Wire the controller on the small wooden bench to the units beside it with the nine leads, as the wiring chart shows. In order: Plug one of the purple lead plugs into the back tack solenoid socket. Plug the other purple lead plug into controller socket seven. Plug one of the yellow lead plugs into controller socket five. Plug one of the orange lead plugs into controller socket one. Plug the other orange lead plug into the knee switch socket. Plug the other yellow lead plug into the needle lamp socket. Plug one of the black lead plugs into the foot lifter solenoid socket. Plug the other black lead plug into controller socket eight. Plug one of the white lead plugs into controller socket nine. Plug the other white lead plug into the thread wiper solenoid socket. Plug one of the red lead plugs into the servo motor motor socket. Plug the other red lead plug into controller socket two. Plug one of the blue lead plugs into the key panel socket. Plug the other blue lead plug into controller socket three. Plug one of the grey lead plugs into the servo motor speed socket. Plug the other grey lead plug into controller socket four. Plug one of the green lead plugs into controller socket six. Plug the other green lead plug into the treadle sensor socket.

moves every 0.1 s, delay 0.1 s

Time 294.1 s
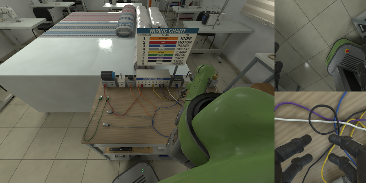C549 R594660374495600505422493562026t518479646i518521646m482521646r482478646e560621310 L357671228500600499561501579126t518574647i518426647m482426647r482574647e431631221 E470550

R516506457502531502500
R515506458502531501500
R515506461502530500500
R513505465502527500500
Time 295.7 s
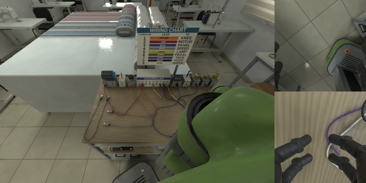C549 R604665345501599514486487598026t518479646i518521646m482521646r482478646e554633287 L357671228499600499561501579126t518574647i518426647m482426647r482574647e430631220 E470550

B491546500
B490553500
B489557500
B489558500
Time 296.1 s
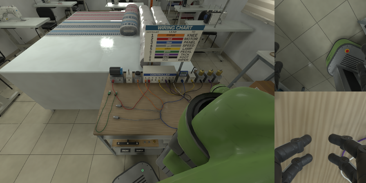C549 R605664346502599514486486598026t518479646i518521646m482521646r482478646e557633289 L357672228500600500561500579126t518574647i518426647m482426647r482574647e433631223 E470550

B490557500
B490553500
B491546500
B493537500
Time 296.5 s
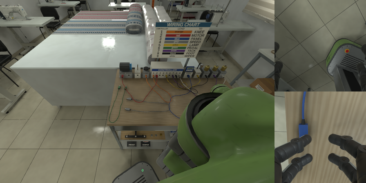C549 R606664346502599514486486598026t518479646i518521646m482521646r482478646e557633289 L358672228500600500561500579126t518574647i518426647m482426647r482574647e433631223 E470550

B495526500
B497514500
hold
hold
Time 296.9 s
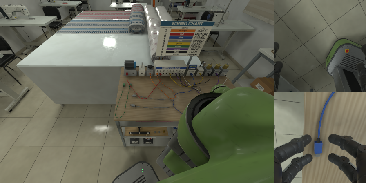C549 R606663347502599514486486598026t518479646i518521646m482521646r482478646e557633289 L358672229500600500561500579126t518574647i518426647m482426647r482574647e433631222 E470550

hold
hold
hold
hold
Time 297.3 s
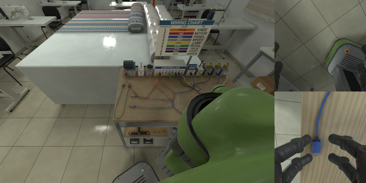C549 R605664346501599514486486598026t518479646i518521646m482521646r482478646e554633287 L357671228500600499561501579126t518574647i518426647m482426647r482574647e430631220 E470550

hold
hold
hold
R500504500500502500500
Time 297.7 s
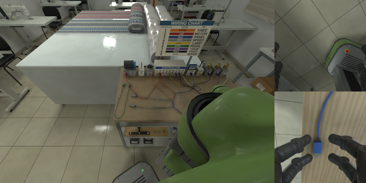C549 R605664346501599514486486598026t518479646i518521646m482521646r482478646e555633287 L357671228500600499561500579126t518574647i518426647m482426647r482574647e431631221 E470550

R498508499500503500500
R496513499500504500500
R496517499500505500500
R498517499501504500500
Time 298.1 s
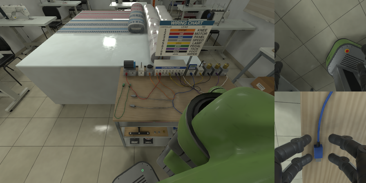C549 R604669346502599514491487599026t518479646i518521646m482521646r482478646e553635287 L357671228500600499561500579126t518574647i518426647m482426647r482574647e431631221 E470550

R499514499
R500509499
R500504499
R500502499
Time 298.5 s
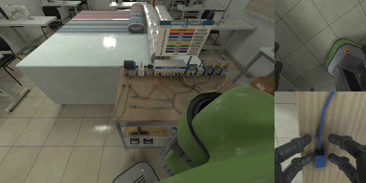C549 R604674346503599514493486599026t519479646i518521646m482521646r482478646e552638285 L357671228500600499561500579126t518574647i518426647m482426647r482574647e431631221 E470550

hold
Rt500499501
hold
Rt500501501i500498500m500498500r500502500
Rt500504500i500496500m500496500r500504500
Ri500496500
Rt500505500i500496500m500496500r500504500
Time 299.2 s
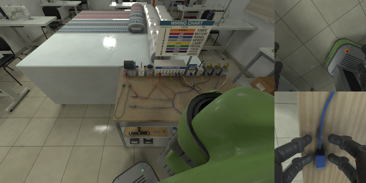C549 R604674346503599514493486599023t519481647i518520646m482520646r482480646e552638285 L358672228500600500561500579126t518574647i518426647m482426647r482574647e431631221 E470550

Rt500504500i500496500m500496500r500504500
Rt500504500i500496500m500496500r500504500
Rt500504500i500496500m500496500r500504500
Rt500504500i500495500m500501500r500499500
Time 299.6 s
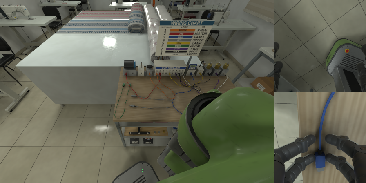C549 R604674346502599514493486599013t519486646i518515646m482516646r482484646e552638285 L357671228500600499561500579126t518574647i518426647m482426647r482574647e431631221 E470550

Rt500504500i500495500
Rt500504500i500495500
Rt500504501i500495500
Ri500495500
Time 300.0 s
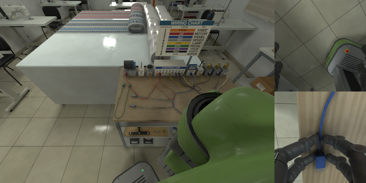C549 R604674346502599514493486599002t519491646i518510646m482517647r482483646e552638285 L357671228500600499561500579126t518574647i518426647m482426647r482574647e431631221 E470550

Rt500504500i500495500
Rt500506499i500493499
Rt500506499i500492499
Rt500506497i500490496m500493498r500506498
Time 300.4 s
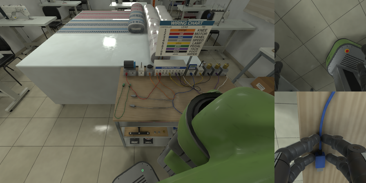C549 R604674346502599514493486599000t519493647i518509648m482517647r482483646e552638285 L357672228500600500561500579126t518574647i518426647m482426647r482574647e431631221 E470550

Rt500518490i500474485m500477490r500523490
Rt500527483i500461473m500464480r500536480
Rt500531480i500458468m500462476r500539476
R500498499i500460470r500537477
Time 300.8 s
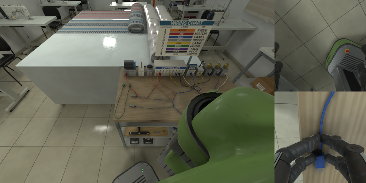C549 R604674346502599514493486599000t518495646i518505647m482514646r482486645e552638285 L357671228500600499561500579126t518574647i518426647m482426647r482574647e431631221 E470550

R499496500t500527482
R498491501500499500500t500527482
R497485502500496500500
R492481506500491500500
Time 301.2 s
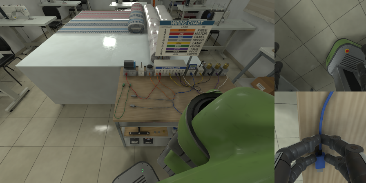C549 R603672346502599514493486599000t519496646i518505647m482514645r482486645e552637285 L357671228500600499561501579126t518574647i518426647m482426647r482574647e431631221 E470550

R486479511499485501500
R479481516499479501500
R473484521499474501500
R468490525498470502500
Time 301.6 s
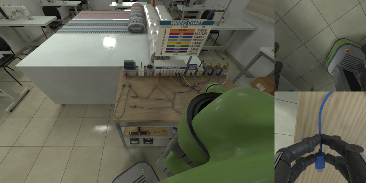C549 R597664351499599513472487595000t519496646i518505647m482514645r482486645e552633289 L357671228500600499561501579126t518574647i518426647m482426647r482574647e431631221 E470550

R466494528498469502500
R465496529499468501500
R466496530499468501500
R466497530498468501500
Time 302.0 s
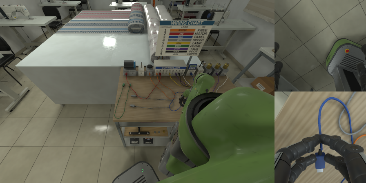C549 R582661363492599508432489572000t519496646i518505647m482514645r482486645e551627296 L357671228500600499561501579126t518574647i518426647m482426647r482574647e431631221 E470550

R466496530498468501500
R466496531499468501500
R467496531499468500500
R471497528500471500500
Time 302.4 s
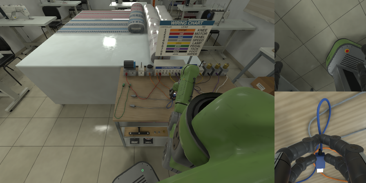C549 R567660376489599499406490531000t519496646i518505647m482514645r482486645e549620307 L357671228500600499561501579126t518574647i518426647m482426647r482574647e431631221 E470550

R475497524500476500500
R482497517500483500500
R489498509500490500500
R495499503501495500500
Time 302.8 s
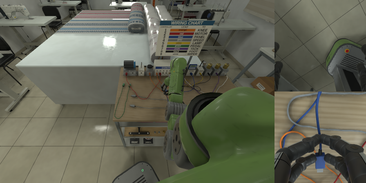C549 R556659387491599493401490495000t519496646i518505647m482514645r482486645e546614317 L358671228500600499561501579126t518574647i518426647m482426647r482574647e431631220 E470550

R499499500
hold
hold
hold
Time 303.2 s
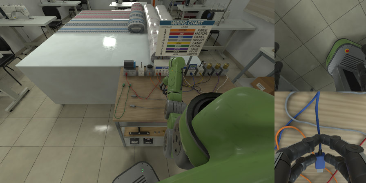C549 R554659388491599494401491490000t519496646i518505647m482514645r482486645e546614318 L358671228500600499561500579126t518574647i518426647m482426647r482574647e431631221 E470550

hold
R500500499
Re499485499
Re500485499
Re500485499
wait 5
B505496500
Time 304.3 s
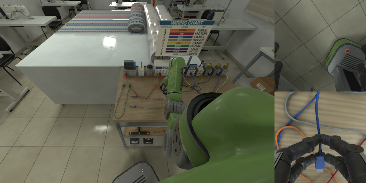C549 R554659388491599494401491491000t519496646i518505647m482514645r482486645e546614318 L358671228500600499561501579126t518574647i518426647m482426647r482574647e431631220 E470550

B514486500
R501501502 B525476500
B533467500
B538462500
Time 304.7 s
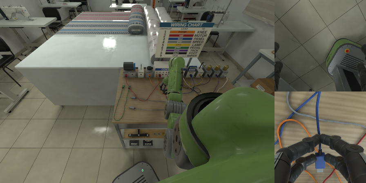C549 R555658390491599495401491490000t519496646i518505647m482514645r482486645e547614322 L358672230500600500561500579126t518574647i518426647m482426647r482574647e432631224 E470550

B540461500
B537465500
B529471500
B519481500
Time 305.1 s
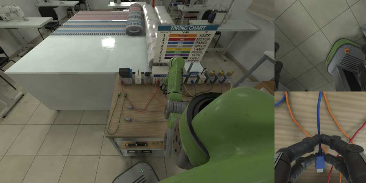C550 R554660387491599493401490491000t519496646i518505647m482514645r482486645e545614316 L357671227500600499561501579126t518574647i518426647m482426647r482574647e430631218 E470550

B509492500
hold
hold
hold
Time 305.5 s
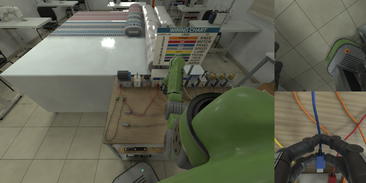C549 R554659387491599494401490491000t519496646i518505647m482514645r482486645e545614316 L357671227500600499561501579126t518574647i518426647m482426647r482574647e431631219 E470550

hold
hold
hold
hold
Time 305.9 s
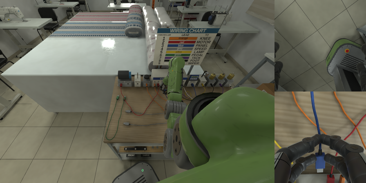C549 R554659388491599494401490490000t519496646i518505647m482514645r482486645e546614319 L358671228500600499561501579126t518574647i518426647m482426647r482574647e431631221 E470550

hold
hold
hold
hold
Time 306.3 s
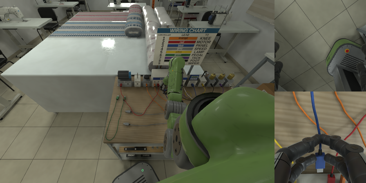C549 R554659388491599494401491491000t519496646i518505647m482514645r482486645e546614318 L358671228500600500561500579126t518574647i518426647m482426647r482574647e431631221 E470550

hold
R500501502
R500502505
R500505510
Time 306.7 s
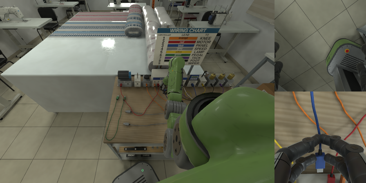C549 R554659389491599494401490490000t519496646i518505647m482514645r482486645e546614319 L358671228500600499561501579126t518574647i518426647m482426647r482574647e431631220 E470550

R500507514
R500508517
R500508518
R500506515
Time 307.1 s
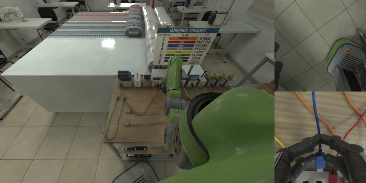C549 R554662395491599493401490490000t519496646i518505647m482514645r482486645e546613324 L358671228500600499561500579126t518574647i518426647m482426647r482574647e431631221 E470550

R500503510
R500501506
R500500503
hold
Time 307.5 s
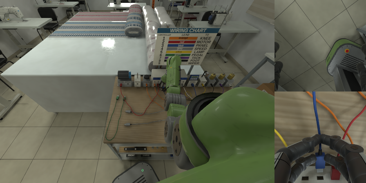C549 R554665400491599493401490491000t519496646i518505647m482514645r482486645e547611329 L358671228500600499561501579126t518574647i518426647m482426647r482574647e431631220 E470550

R500499499501500500500
hold
hold
hold
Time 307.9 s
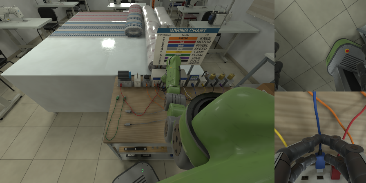C549 R554665401491599494401491490000t519496646i518505647m482514645r482486645e546612329 L358671228500600499561501579126t518574647i518426647m482426647r482574647e431631220 E470550

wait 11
R501500500501499501500m500463477
R501500502501498503500
R501500504502498504500
R501501505503498504500
